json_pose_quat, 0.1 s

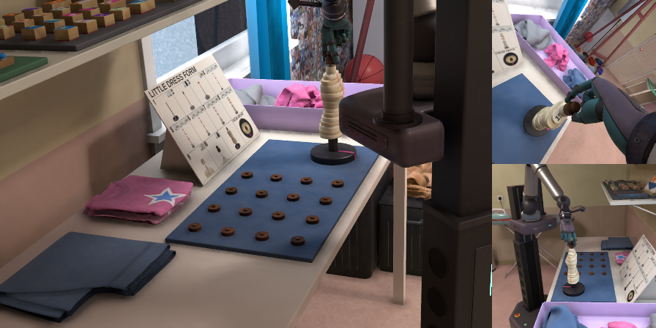R 580 -52 304, 0 0 -100, 86 -50 0, 4, tips -1 32 125, 31 59 125, 7 44 73, -9 41 65, -21 41 59. Base. Camera -1131 863 783, 87 -33 -37, -38 -92 -7
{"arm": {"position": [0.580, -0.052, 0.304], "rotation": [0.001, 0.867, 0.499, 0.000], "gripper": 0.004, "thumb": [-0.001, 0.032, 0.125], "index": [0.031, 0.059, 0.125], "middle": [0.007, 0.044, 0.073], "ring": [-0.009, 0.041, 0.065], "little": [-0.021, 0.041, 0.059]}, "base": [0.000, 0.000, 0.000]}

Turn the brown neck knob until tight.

{"arm": {"rotation": [0.001, 0.867, 0.499, -0.001], "gripper": 0.000, "thumb": [0.006, 0.036, 0.125], "index": [0.028, 0.053, 0.124], "middle": [0.007, 0.044, 0.072]}}
